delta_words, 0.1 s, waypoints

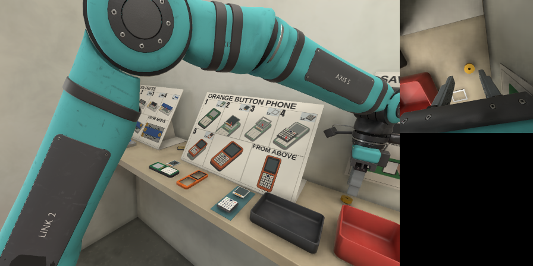R 433 261 442, 0 100 0, 63 0 78, 52. Camera 319, 2 28 96, 100 -5 0

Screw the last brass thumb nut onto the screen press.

R right 1 down 2 away 1 tipaway 0
